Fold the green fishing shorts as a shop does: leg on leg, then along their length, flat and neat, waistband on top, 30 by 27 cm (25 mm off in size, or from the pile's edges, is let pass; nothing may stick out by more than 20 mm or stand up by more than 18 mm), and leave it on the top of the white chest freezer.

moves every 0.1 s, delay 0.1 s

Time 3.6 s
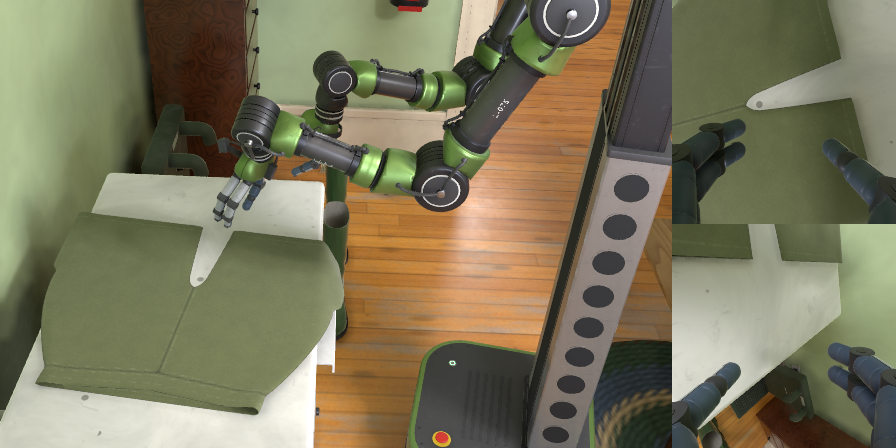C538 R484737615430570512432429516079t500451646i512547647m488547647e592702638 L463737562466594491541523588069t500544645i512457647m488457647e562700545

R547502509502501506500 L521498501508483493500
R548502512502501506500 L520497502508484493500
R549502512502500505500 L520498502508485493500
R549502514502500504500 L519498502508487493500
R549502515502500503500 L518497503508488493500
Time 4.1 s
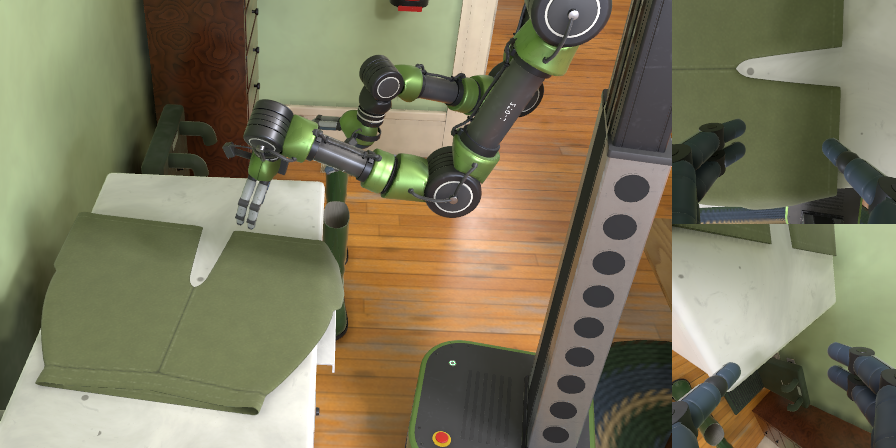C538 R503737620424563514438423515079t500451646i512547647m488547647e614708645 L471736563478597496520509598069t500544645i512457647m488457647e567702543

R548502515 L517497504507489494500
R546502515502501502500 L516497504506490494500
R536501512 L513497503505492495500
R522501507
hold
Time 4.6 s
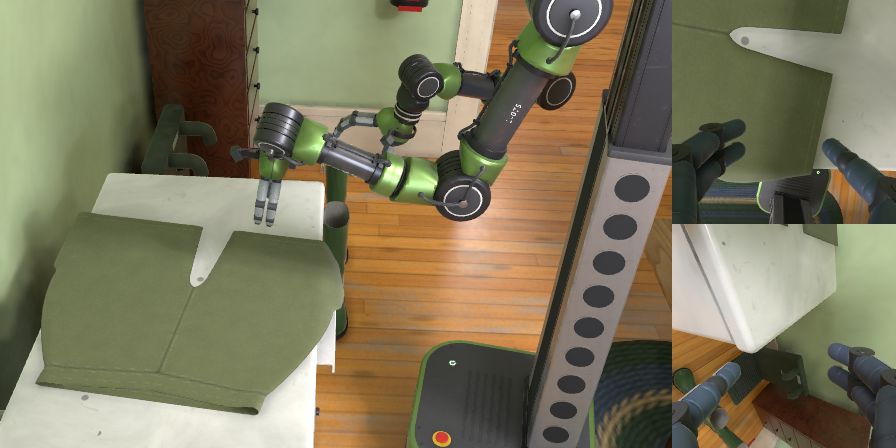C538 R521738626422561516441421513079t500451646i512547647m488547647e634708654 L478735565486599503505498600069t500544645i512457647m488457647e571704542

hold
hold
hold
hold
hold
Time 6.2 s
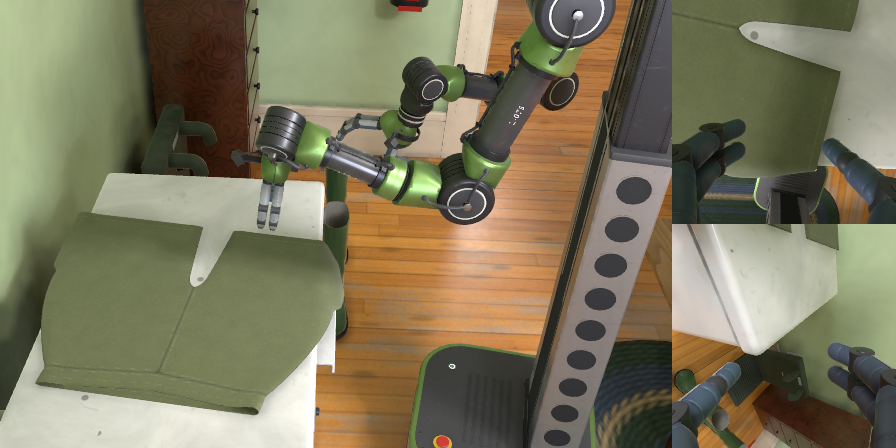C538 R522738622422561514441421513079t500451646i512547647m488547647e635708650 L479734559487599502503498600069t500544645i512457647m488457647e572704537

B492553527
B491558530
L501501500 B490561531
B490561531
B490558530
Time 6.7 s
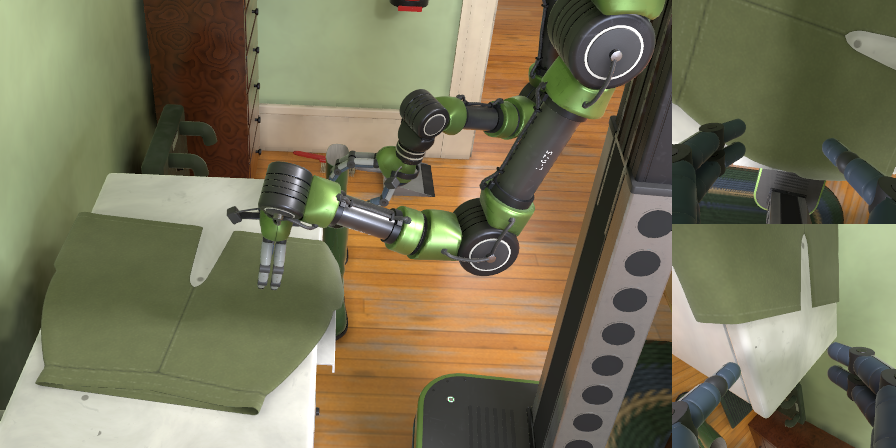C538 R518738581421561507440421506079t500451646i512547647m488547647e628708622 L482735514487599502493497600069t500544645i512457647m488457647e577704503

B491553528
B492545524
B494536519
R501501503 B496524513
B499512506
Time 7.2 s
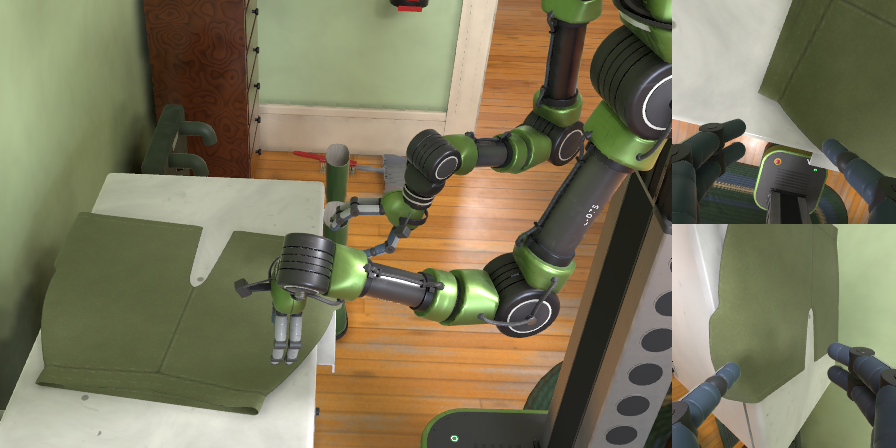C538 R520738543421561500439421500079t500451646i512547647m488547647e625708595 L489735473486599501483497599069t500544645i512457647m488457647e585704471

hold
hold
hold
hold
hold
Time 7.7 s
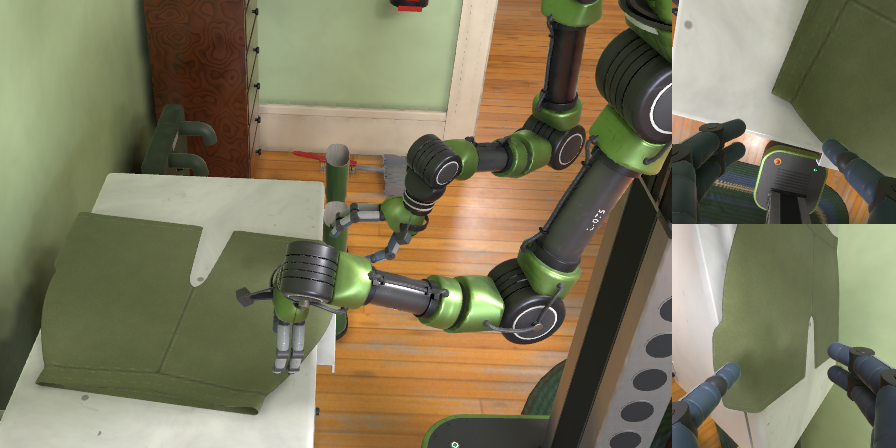C538 R519738540421561498439421500079t500451646i512547647m488547647e624708592 L490735470486599500482498598069t500544645i512457647m488457647e586704468

hold
hold
L501500502
hold
hold
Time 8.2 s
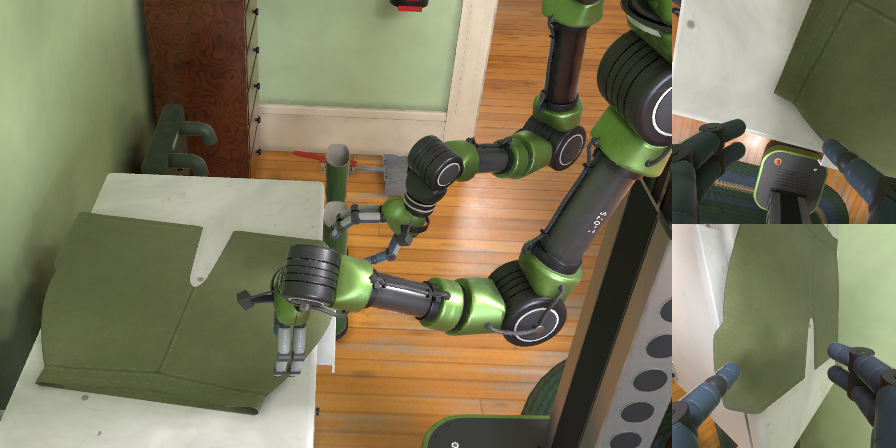C538 R520738539421561499439421500079t500451646i512547647m488547647e624708592 L490735469486599500482497598069t500544645i512457647m488457647e586704468

hold
hold
R501500500 L502500500 B498499500
B489496500
R502500501 B475491499
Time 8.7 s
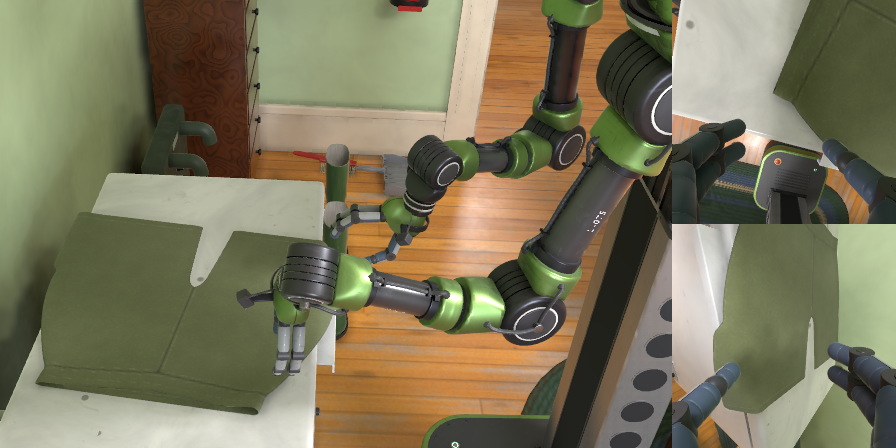C538 R520738539421561499439421500079t500451646i512547647m488547647e624708592 L490735469486599500482497598069t500544645i512457647m488457647e586704468

B461486499
B452483499
B451483499
B458485498
B470490499
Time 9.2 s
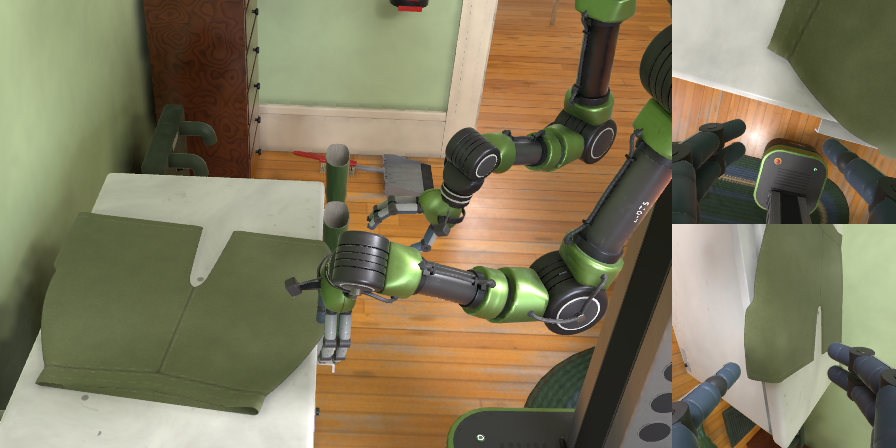C538 R540737548420560499440420500079t500451646i512547647m488547647e645707600 L511734478486599500483498598069t500544645i512457647m488457647e607704475

B486495500
hold
hold
hold
hold
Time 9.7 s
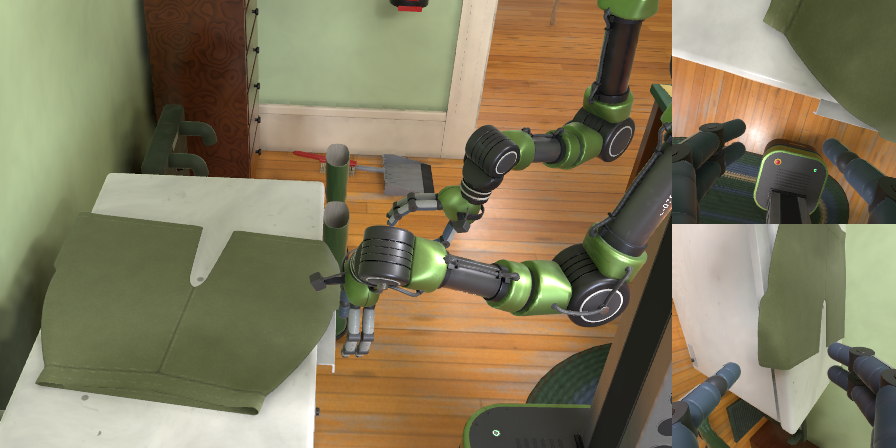C538 R546738550421561499439421500079t500451646i512547647m488547647e652708602 L516735480487599500483497598069t500544645i512457647m488457647e613704478

hold
hold
hold
hold
hold
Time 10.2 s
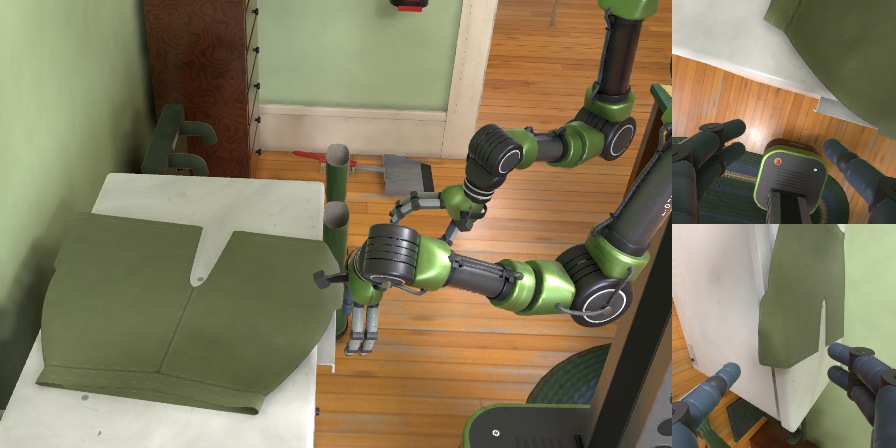C538 R548737551420561499439420500079t500451646i512547647m488547647e652708602 L518734481486599500483498598069t500544645i512457647m488457647e614704478

hold
hold
hold
R499504505499497503500t500506500i500495500m500495500 L498499499500496500500t500492500i500507500m500507500
R496509509499495506500t500510500 L492500498500493499500t500488500i500512500m500512500
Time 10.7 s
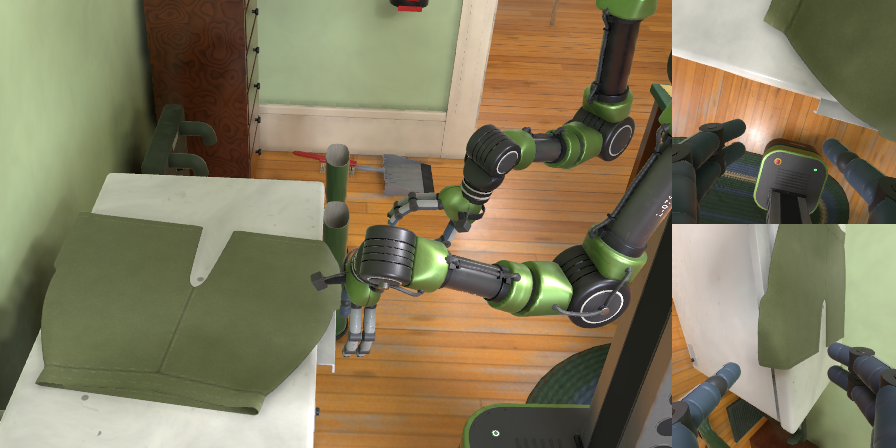C538 R547738550421561499439421500079t500451646i512547647m488547647e652708602 L518734480486599500483497598069t500544645i512457647m488457647e614704478

R494513512499493509500t500504500 L487500497501490499500t500488500i500512500m500512500
R494514512499492510500t500504500i500495500m500495500 L486500497501489499500t500496500i500503500m500503500
R495513512499491510500t500503500i500495500m500495500 L487500497501489499500t500493499i500505499m500505499
R495513512499491509500t500502500i500499500m500499500 L488500497501489499500t500497500i500504500m500504500
R496513512499492509500t500510498i500493499m500493499 L488500497501489499500t500494499i500506499m500506499
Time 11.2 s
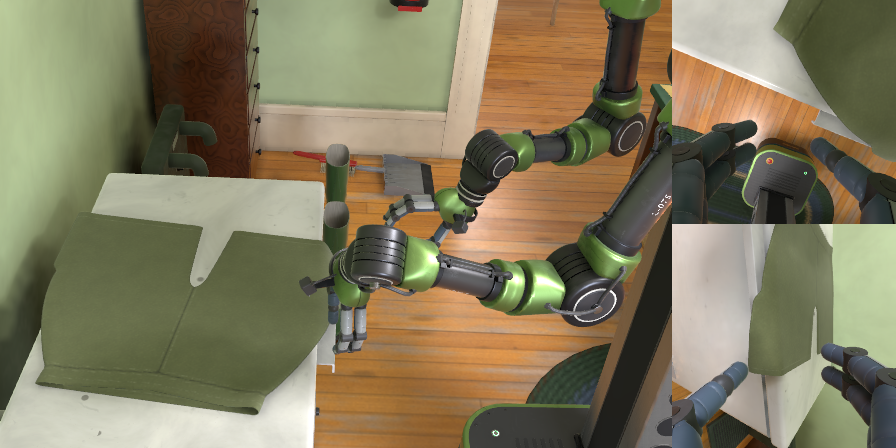C538 R544742554415551490449414496065t500459646i512541647m488541647e659706605 L513734479488599499470497595047t500532645i512468647m488468647e610703478

R495513512498492509500t500503499i500497499m500497499 L488501496500489499500t500486496i500512497m500512497
R495514513498492510500t500509498i500492499m500492499 L487501496500489499500t500497500i500502500m500502500
R494513513498492510500t500496500i500501500m500501500 L487500496500489499500t500503502
R495514512499492510500t500496501 L487500497501489499500
R495513512499492510500t500494501 L487500497501489499500t500504501
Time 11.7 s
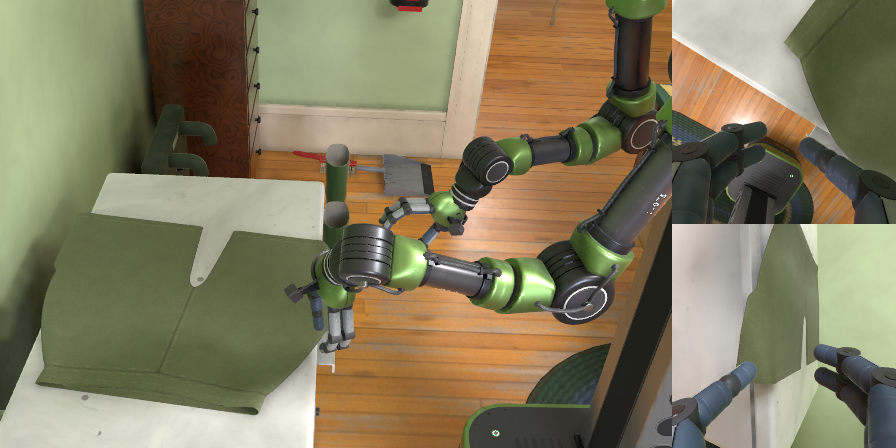C538 R541747560411539477461408493051t500467644i512534646m488534646e667704605 L507735477491600498455497589032t500524644i512475646m488475646e606701477

R495513512499492509500 L487500497501490499500
R495513512499492509500 L487500496501490500500
R495513512498492509500 L488500496501489500500
R495513512498492510500 L488500496500489499500
R495513513497494510500 L487500497500489499500
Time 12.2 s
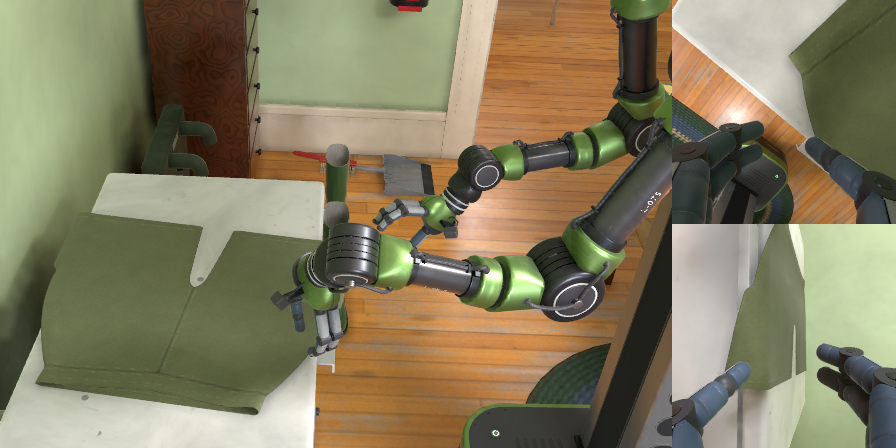C538 R537752564410526465475403492059t500461645i512537646m488537646e670704600 L500734476492600499441497581037t500528645i512474647m488474647e602700477

R495513513497496511500 L487501497500489499500
R495513512496497511500 L487500497501489499500
R495513512496498511500 L488500497501489499500
R495513512495498510500 L488500497501489499500
R496513513495498510500 L487500496500489499500
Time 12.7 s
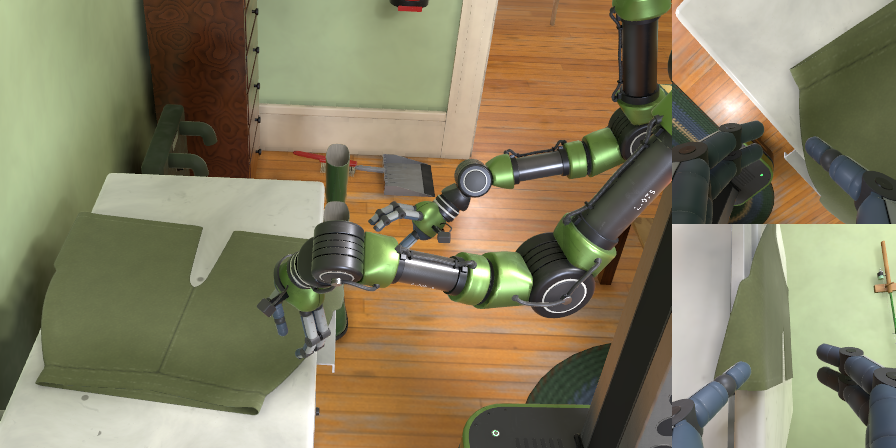C538 R534757570410510458491400496059t500461645i512537646m488537646e669705595 L494734474495600498429497570037t500528645i512474647m488474647e598697476

R496513513495498510500 L487500496501490499500
R496512513495498511500 L488500496501490499500
R495512512496498511500 L488500497501489499500
R496513513496498511500 L488500496500489499500
R496513513496498511500 L487500497500489499500
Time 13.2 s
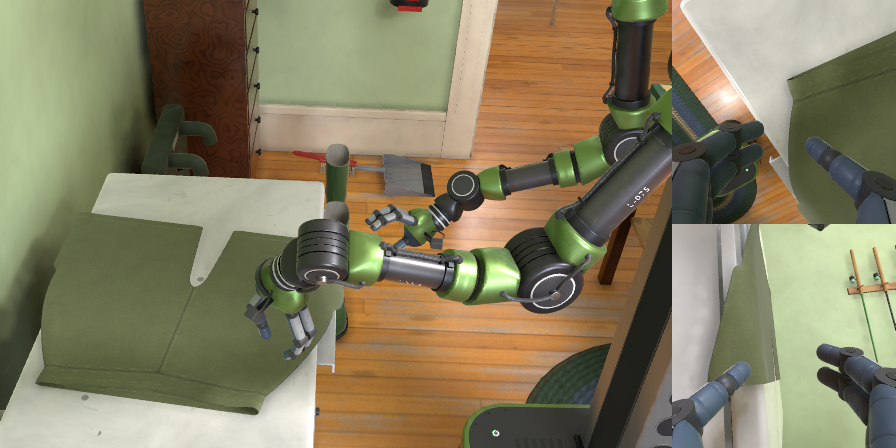C538 R532762575411493455506400505059t500461645i512537646m488537646e662706592 L488734473497600499418498558037t500528645i512474647m488474647e593694476

R496513513495498511500 L487499496500489500500
R495512512495498511500 L488500497501489500500
R495512512495498511500 L488500496501489499500
R496512512495498511500 L488500497501489499500
R497511512496498510500 L489500497500490499500
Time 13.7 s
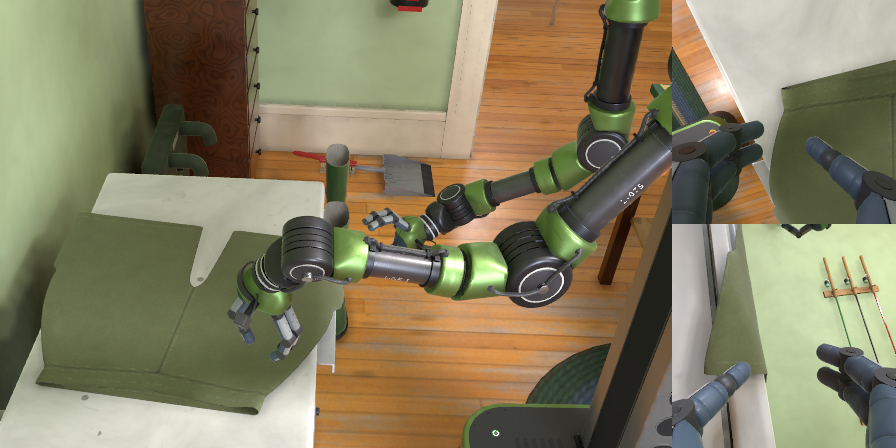C538 R529767580415475454521403513059t500461645i512537646m488537646e649708592 L482734471499600500410499543037t500528645i512474647m488474647e588691476

R498507509497499507500 L492499498500493500500
hold
hold
hold
hold
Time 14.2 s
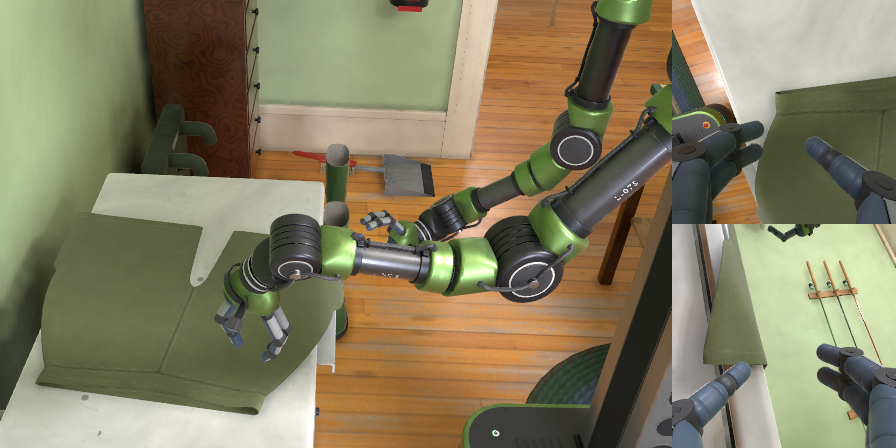C538 R528769583418465454530406517059t500461645i512537646m488537646e638708595 L479734470500600500406500535037t500528645i512474647m488474647e585689476

hold
hold
hold
R500499500 L501501499
L501501498
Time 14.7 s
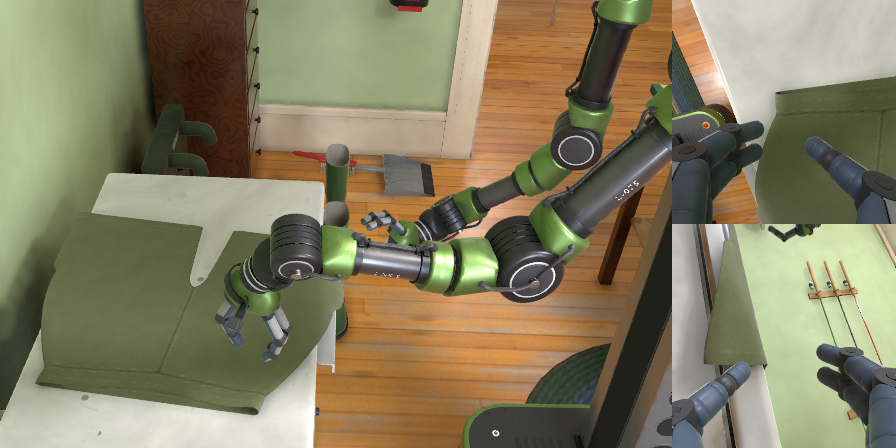C538 R528769583418465454530406517059t500461645i512537646m488537646e638708595 L479734470500600500406500535037t500528645i512474647m488474647e585689476

hold
hold
hold
hold
R502504500e484504505 L502505500e483491499
R502512500e484511505 L502512500e483498499
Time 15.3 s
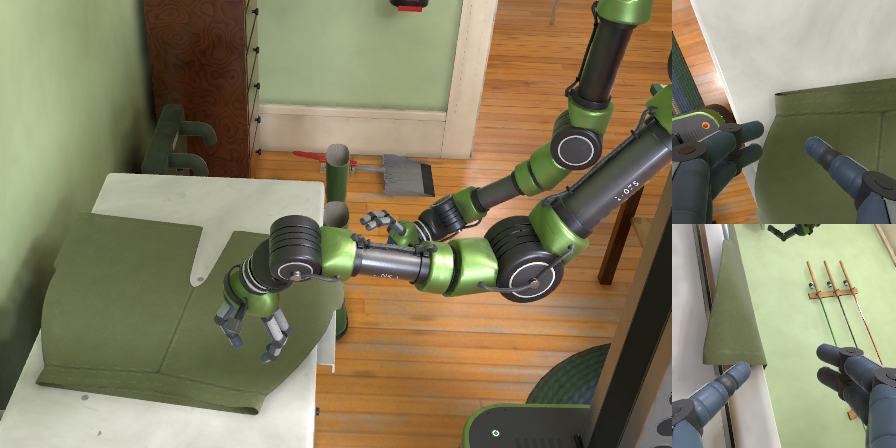C538 R527769583418465454530406517059t500461645i512537646m488537646e638708595 L479735470500600500406500535037t500528645i512474647m488474647e585689476

R502521500e482519506 L502522500e483506499
R501529500e478523507 L501529500e483511499
R501531500e477525507 L501532500e483513499
R501529500e480525506 L502530500e484513499
R501526500e483525505 L502527500e484513499
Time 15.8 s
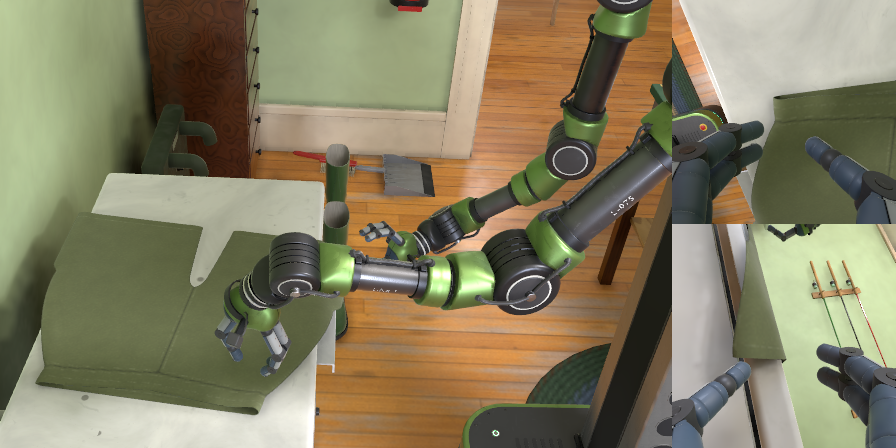C538 R528779583418465454530406517059t500461645i512537646m488537646e636716596 L478744470500600500406500535037t500528645i512474647m488474647e585696476

R502525500e484525505 L503526500e484513499
R502524500e486525504 L502524500e484513499
R501519500e492526502 L502519500e483513499
R501511500e493518502 L502511500
Re490509503
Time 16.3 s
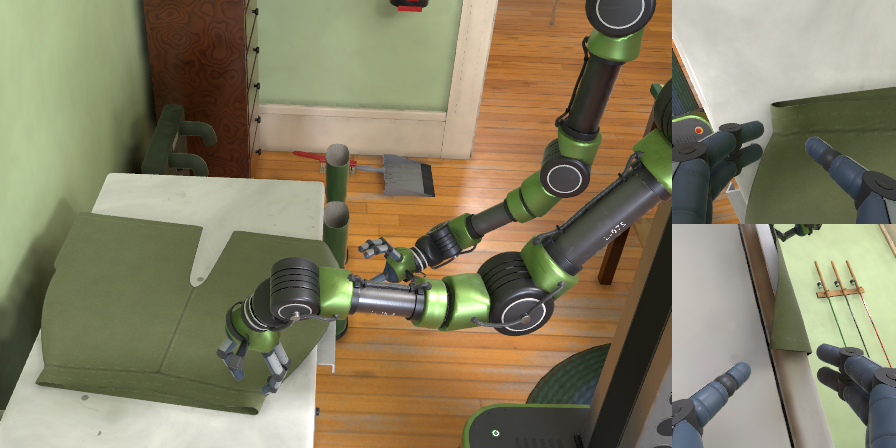C538 R527789583418465454530406517059t500461645i512537646m488537646e637727595 L478755470500600500406500535037t500528645i512474647m488474647e585708476

hold
hold
hold
hold
hold
R497498496 L501502499
